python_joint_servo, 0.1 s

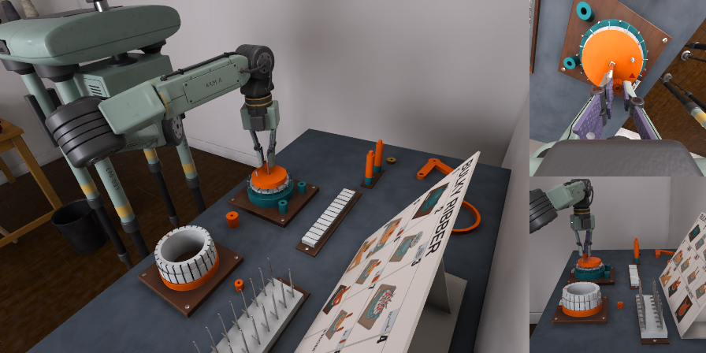R joints 55 111 -67 131 121 -92 144, 527 95 105, 0 -1 -100, -89 -45 0, 14. Torso joints 578. Base. Camera 983 -438 516, -55 62 -55, 79 60 -11
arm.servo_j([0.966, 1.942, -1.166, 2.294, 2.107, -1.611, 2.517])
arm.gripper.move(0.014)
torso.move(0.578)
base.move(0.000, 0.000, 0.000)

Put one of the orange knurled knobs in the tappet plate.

arm.servo_j([0.980, 1.963, -1.179, 2.296, 2.114, -1.587, 2.632])
arm.gripper.move(0.007)
